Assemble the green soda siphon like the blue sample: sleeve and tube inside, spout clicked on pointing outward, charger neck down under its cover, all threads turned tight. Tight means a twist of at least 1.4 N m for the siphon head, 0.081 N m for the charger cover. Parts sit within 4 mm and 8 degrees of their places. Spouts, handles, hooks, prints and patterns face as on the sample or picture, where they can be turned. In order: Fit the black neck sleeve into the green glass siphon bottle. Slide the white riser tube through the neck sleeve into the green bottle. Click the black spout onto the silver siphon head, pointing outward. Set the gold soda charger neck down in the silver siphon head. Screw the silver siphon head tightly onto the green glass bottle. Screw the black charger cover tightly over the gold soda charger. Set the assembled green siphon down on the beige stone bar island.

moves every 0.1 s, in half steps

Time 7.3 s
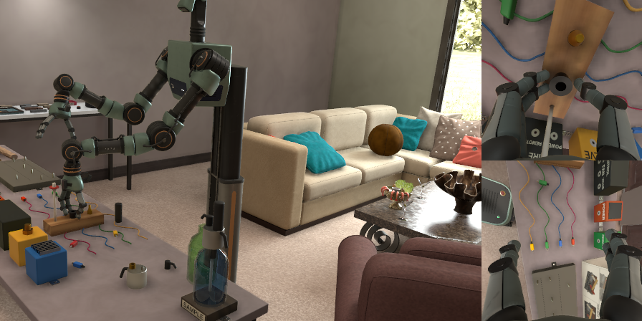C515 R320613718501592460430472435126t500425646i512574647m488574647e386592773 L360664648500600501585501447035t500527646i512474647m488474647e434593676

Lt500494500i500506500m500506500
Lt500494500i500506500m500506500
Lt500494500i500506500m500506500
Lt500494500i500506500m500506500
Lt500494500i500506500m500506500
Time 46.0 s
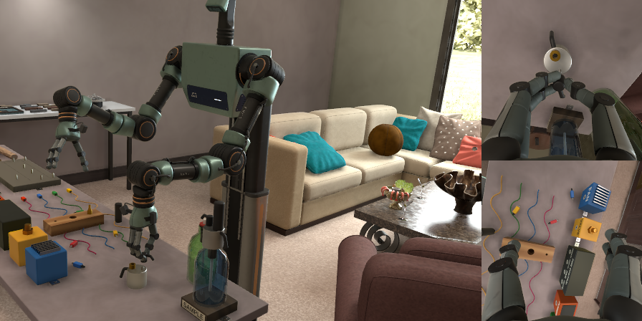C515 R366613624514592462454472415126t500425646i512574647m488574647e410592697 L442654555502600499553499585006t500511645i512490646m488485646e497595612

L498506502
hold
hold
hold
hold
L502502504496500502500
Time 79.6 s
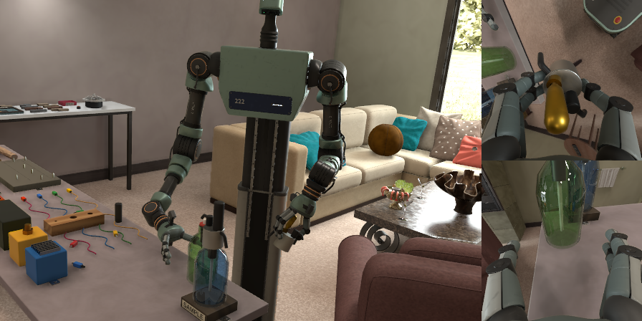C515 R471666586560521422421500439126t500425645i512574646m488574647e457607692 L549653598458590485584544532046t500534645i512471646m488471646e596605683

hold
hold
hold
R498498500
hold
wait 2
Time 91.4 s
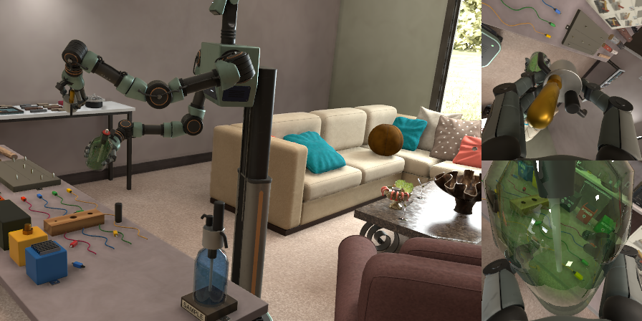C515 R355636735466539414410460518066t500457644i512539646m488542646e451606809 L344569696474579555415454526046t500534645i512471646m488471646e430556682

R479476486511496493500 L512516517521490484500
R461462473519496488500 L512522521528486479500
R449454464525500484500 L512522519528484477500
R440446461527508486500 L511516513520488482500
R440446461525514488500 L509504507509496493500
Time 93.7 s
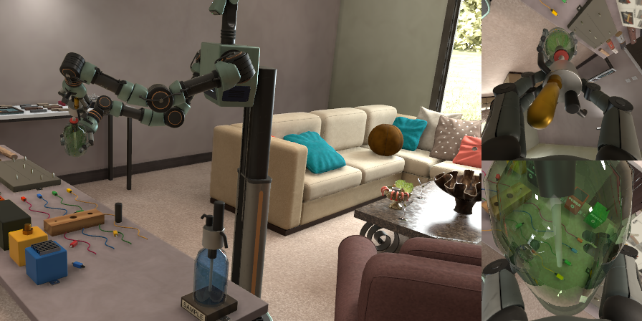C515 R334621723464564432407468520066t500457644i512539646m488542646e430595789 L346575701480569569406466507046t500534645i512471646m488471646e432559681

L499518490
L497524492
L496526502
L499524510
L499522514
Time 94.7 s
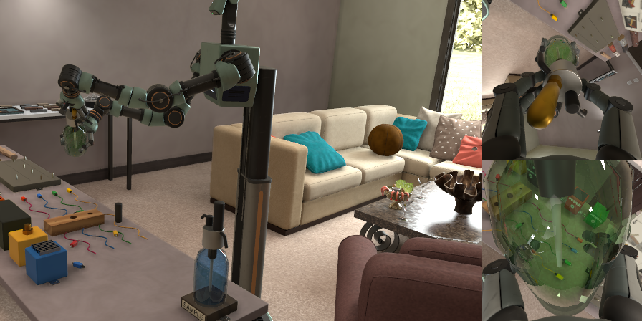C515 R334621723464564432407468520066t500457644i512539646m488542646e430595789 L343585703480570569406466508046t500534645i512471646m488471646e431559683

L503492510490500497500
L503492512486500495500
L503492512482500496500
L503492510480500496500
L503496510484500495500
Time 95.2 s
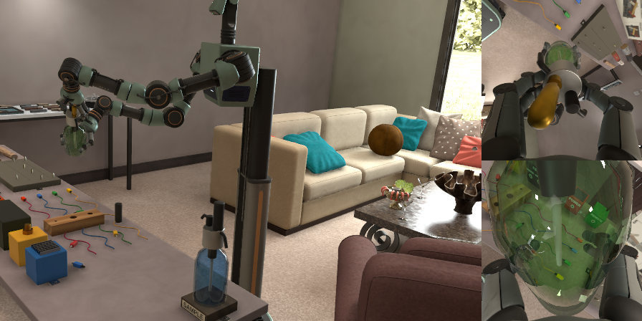C515 R334621723464564432407469520066t500457644i512539646m488542646e430595789 L342585705483579559405471512046t500534645i512471646m488471646e429556687

L505500508490500497500
L505502506
L504502504
hold
hold
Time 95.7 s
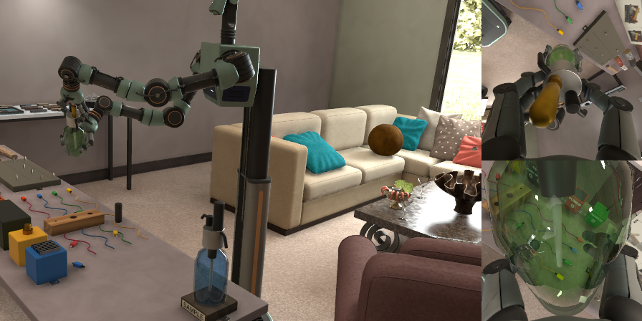C515 R334621723464564432407469520066t500457644i512539646m488542646e430595789 L342586706485582555405473513046t500534645i512471646m488471646e429555689

hold
R504492502500498498500 L504498504495522514500
R506494501502496498500 L504498502491546531500
R506494501502494496500 L504498502488566545500
R506494499501492494500 L506500501485580558500
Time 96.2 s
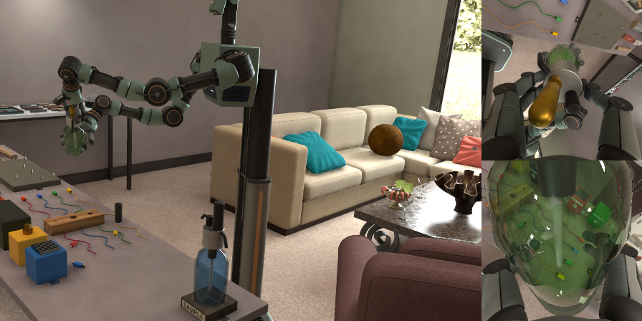C515 R334621723467565432406471517066t500457644i512539646m488542646e429595790 L342586706485582555425454548046t500534645i512471646m488471646e428554688

R506494499502490496500 L506498501482590564500
R506492501504490496500 L504498502482592564500
R506492501503492494500m500470493 L504498504482592564500
R506494501501492494500 L504498502482592564500
R506494501502490496500 L504498502482594564500
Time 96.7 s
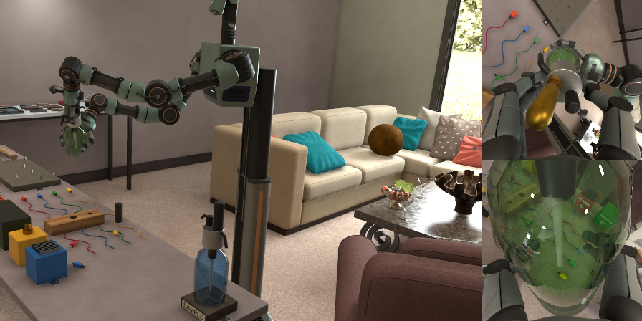C515 R335621723476567430403476510066t500457644i512539646m488542646e424592790 L342586706483582555517448583046t500534645i512471646m488471646e429556689

R506492501504490496500 L504496502481592562500
R506492501503492494500 L504496502481590562500
R504494502501492494500 L504496502481590562500
R506494501502490496500 L506496501482592564500
R504492502504490496500 L506494501482594564500
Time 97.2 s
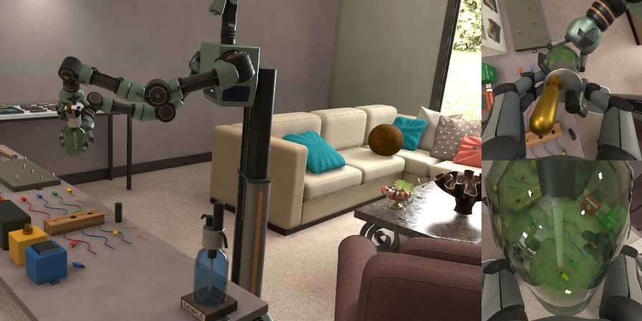C515 R335621723485569430402480501066t500457644i512539646m488542646e420589791 L341586706483581556592493539046t500534645i512471646m488471646e429555688

R506494501503492494500 L506494501481590562500
R506494501503492494500 L504494502482592564500
R506496501503492494500 L506496501482594564500
R504494502503492494500 L506496501482594566500
R504494504501492494500 L506496503482590564500
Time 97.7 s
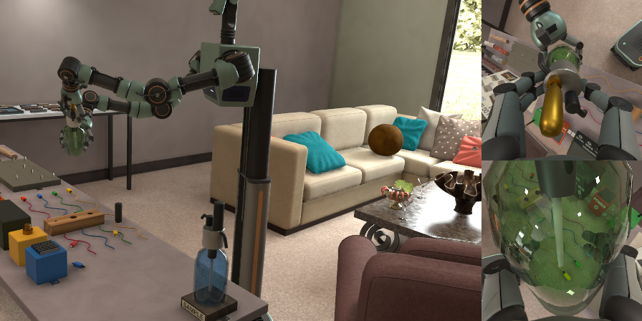C515 R336621723494571430401485494066t500457644i512539646m488542646e416586790 L341586706484581556577546457046t500534645i512471646m488471646e428554688

R506494503501490494500 L506496503482592564500
R506494501503492494500 L506494503481592562500
R506494501503492494500 L506496501481590562500
R506494501501492494500 L508496501482590564500
R506494501501492494500 L508496501482594564500
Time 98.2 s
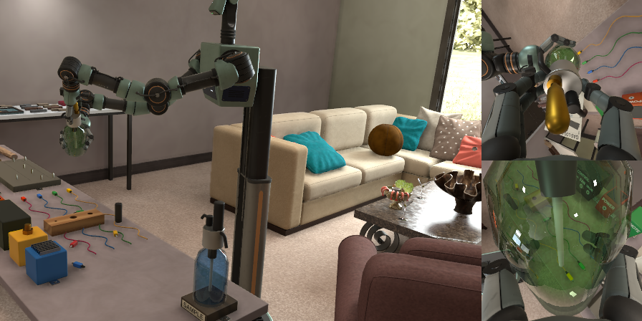C515 R337621723503572431401491486066t500457644i512539646m488542646e411581790 L341586707484581556488555417046t500534645i512471646m488472646e428555688

R504494502503492494500 L508494499481592562500
R504494504503490494500 L508494499482594564500
R504496504503490494500 L508494499482592564500
R506496503501492494500 L508492497481588562500
R506496503502494496500 L508490497485574552500
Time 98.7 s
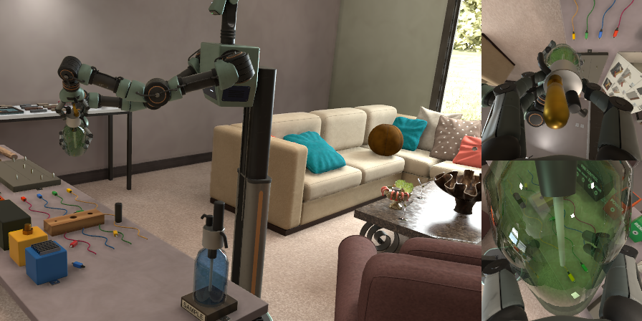C515 R337621723512573432402496479066t500457644i512539646m488542646e406575789 L342586707485582556411513456046t500534645i512471646m488472646e428555688

R507496505502496496500 L508490497489558539500
L508490497494534523500
L508492497497512508500
R506498503
hold
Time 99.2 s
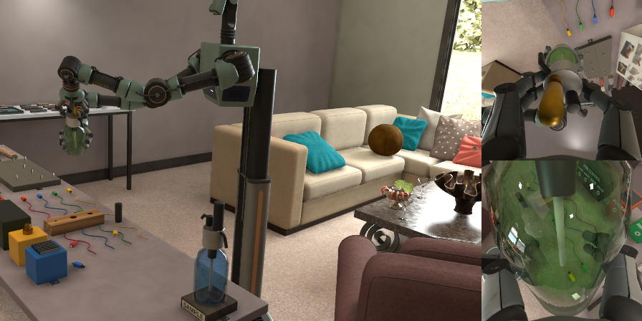C515 R337621723514573433403497477066t500457644i512539646m488542646e405573789 L342586706485582556403499476046t500534645i512471646m488472646e428554688

L506492497500498500500t500474493i500521493m500521493
Lt500491498i500507498m500508498
L506492497500496498500t500501500i500499500m500499500
Lt500502500i500498500m500498500
L508490499502494496500t500502500i500497500m500497500
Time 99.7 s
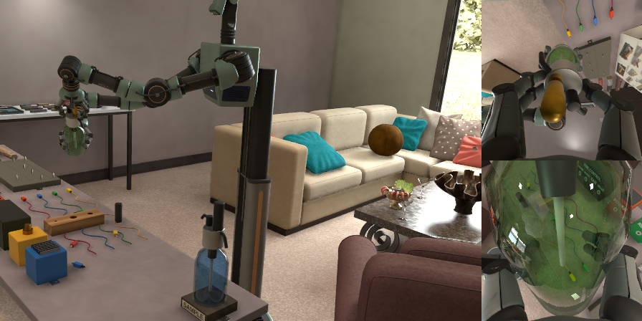C515 R337621723514573433403498477066t500457644i512539646m488542646e405573789 L342585706485582555404500474051t500538645i512469647m488469647e428554688

R504496504500502502500 L510486495505476484500t500503500i500497500m500496500
R504492502498504504500 L509480489509454469500t500510500i500487500m500488500
R506490499498506504500 L511470483514434457500t500510500i500489500
R506490499499506506500 L514464479517420446500t500505500i500492500
R504492500499508506500 L514460477519412440500t500499500
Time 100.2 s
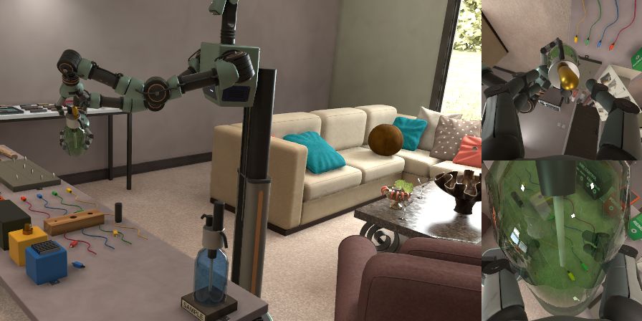C515 R337621723508573432402494482066t500457644i512539646m488542646e408577789 L343579702485581556437536431072t500547645i512457647m488458647e428553686

R504492500497508506500 L512462477518408436500t500497500
R502492502496508504500 L511474487519410438500
R502494502496508504500 L508488495519408438500
R502492502499508506500 L506496499519408438500
R504494502499506506500 L504498502519410438500
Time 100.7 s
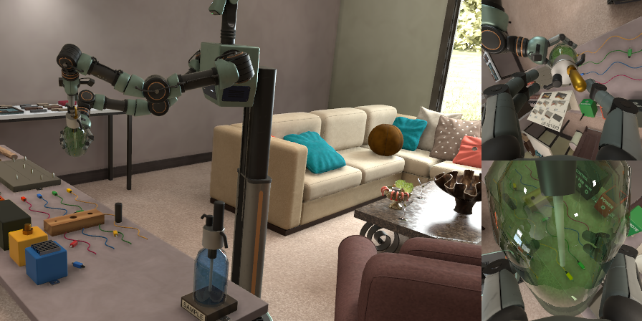C515 R336621723501572431401490488066t500457644i512539646m488542646e412582790 L344575699484581556523559422070t500544645i512457647m488458647e428551684

R502492502497508506500 L504498502519410438500
R502494502498508504500 L506498499519408438500
R502492502498508504500 L506498499519408438500
R502492502499508506500 L506498499519408438500
R504494502497508506500 L506498501519408438500
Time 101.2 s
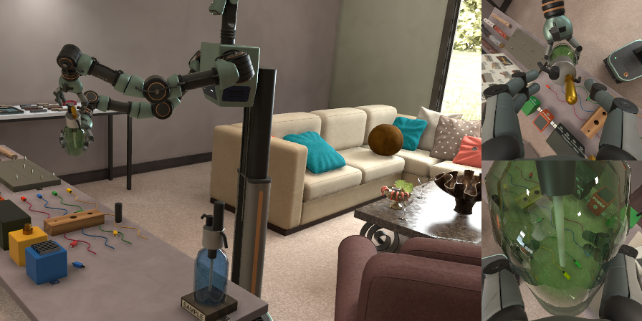C515 R336621723492571430401484496066t500457644i512539646m488542646e416586791 L343575699483581556594530484070t500544645i512457647m488458647e428551683

R504494502496506504500 L506498501519408438500
R502494502498506504500 L506498501519410438500
R502492502499508506500 L506498501519410438500
R504494502499508506500 L506498501519410440500
R504492502499508506500 L506498501519408438500
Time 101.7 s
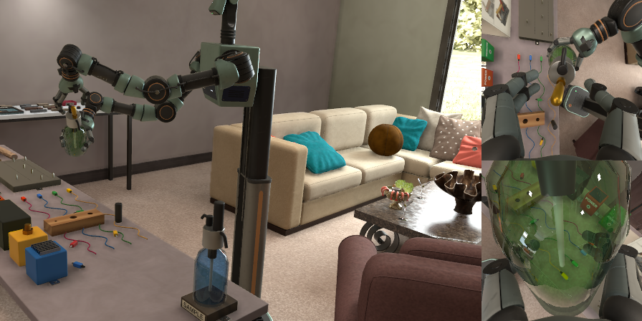C515 R335621723483569430402479503066t500457644i512539646m488542646e420590791 L343575699483581555567468567070t500544645i512457647m488458647e428552684

R502492502498508504500 L508496501519410438500
R502492502496508504500 L508496501519408438500
R502494502498508504500 L506498501519408438500
R502494502498508504500 L506498501519408438500
R502492502499508506500 L506496501519408438500
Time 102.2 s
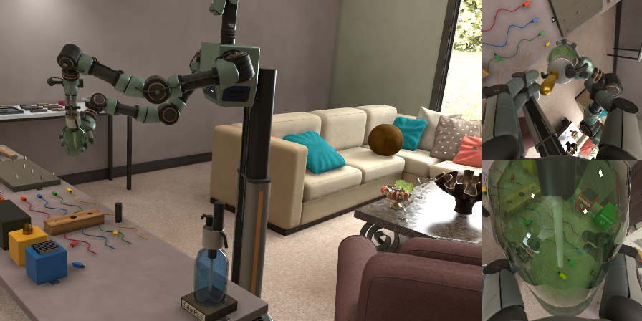C515 R334621723474567431404475511066t500457644i512538646m488542646e424592790 L344575699484582555471443577070t500544645i512457647m488458647e428552684

R504494502499508506500 L506496501519410438500
R504494502498508504500 L506496501519410440500
R502492500496506504500 L506496501517414442500
R502494502498506504500 L506498501514428451500
R504494502498504504500 L506496503511444461500
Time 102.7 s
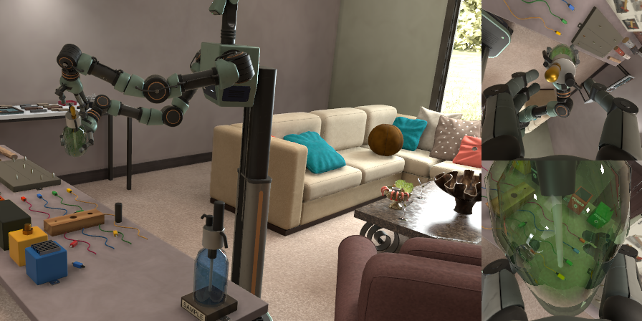C515 R334621723468565432406471517066t500457644i512538646m488542646e428594790 L344575699484582555410466526070t500544645i512457647m488458647e428551684

R504492502 L506496503506468479500
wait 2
L506498501500500500500
hold
L504500502t500496500i500504500m500504500
L501512512500502500500t500495500i500505500m500505500
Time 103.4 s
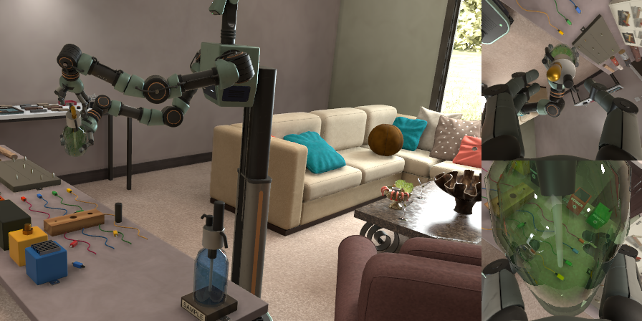C515 R334621723466565432406470518066t500457644i512538646m488542646e429595790 L344575699484582555404474511069t500544645i512458647m488458647e428551684

L500526522500502502500t500495500i500505500m500505500
L499536530498504502500t500495500i500505500m500505500
L497542532498504502500t500495500i500505500m500505500
R504494502500500498500 L498532526t500495500i500505500m500505500
R504494502 L502522518500502504500t500495500i500505500m500505500
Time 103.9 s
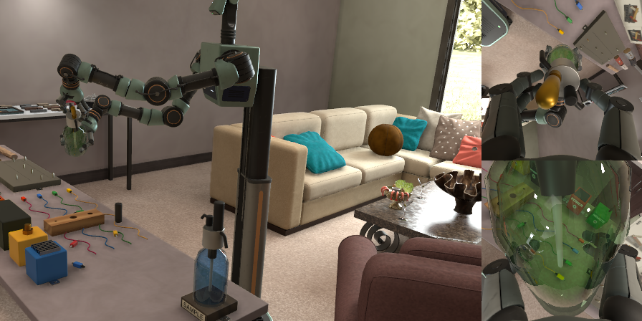C515 R334621723467565432406470518066t500457644i512538646m488542646e429595790 L342585706485582555405473514053t500536646i512465647m488466647e428554688

L503510510498504504500t500501500i500505500m500505500
Lt500501500i500501500m500505500
L506496501500502502500m500501500
L506498501501506506500t500486497i500509498m500508498
R504492502500498498500 L506498501495524516500t500472492i500520495m500517495
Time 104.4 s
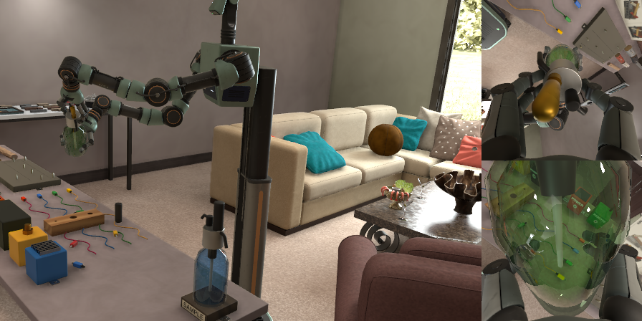C515 R334621723467565432406471518066t500457644i512538646m488542646e428595790 L342586707484582555406470518049t500535645i512467647m488470646e428555688

R504492502502496498500 L506498501491544529500t500464487i500527492m500526492
R504492502502494496500 L506498501486566545500t500466487i500527492
R504494502501492494500 L506498501483582558500t500466487i500528492m500527492
R504494502501492494500 L504498502481588562500i500529491
R506494503501492494500 L504498500481592562500
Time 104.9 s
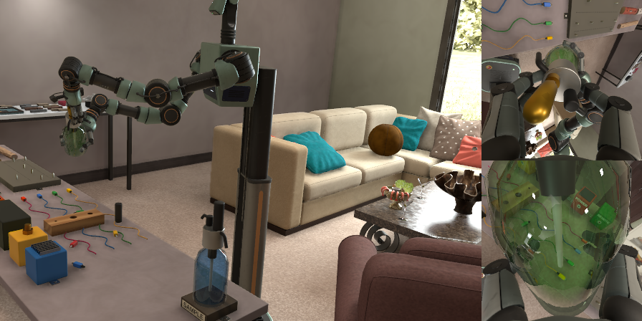C515 R334621723473567431404474512066t500457644i512539646m488542646e425593790 L342586707484582555452445568046t500532645i512468646m488470646e429555689

R506492503501492494500 L504496500481592562500
R506492501501492494500 L504496500482590564500
R506494501502490496500 L504496502480592564500
R506494501502490496500 L504496502480592564500
R506494501502492496500 L504496502482592564500
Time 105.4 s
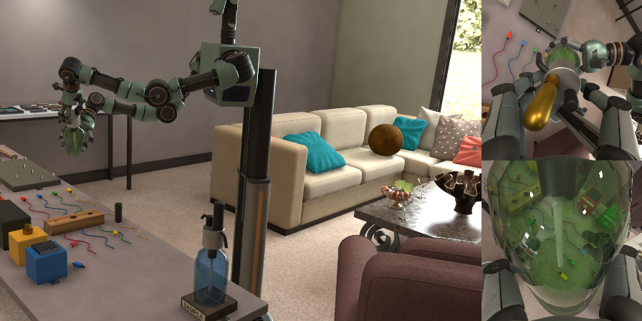C515 R335621723481569430402479505066t500457644i512539646m488542646e421590791 L341586707483582555549458577046t500532645i512468646m488470646e429556689

R506494503502492496500 L504496502482592564500
R506494503502490496500 L504496502481590562500
R506494501502490496500 L504496504480592564500
R506494501502492496500 L504496502480592564500
R506494501502492496500 L504496504481590562500
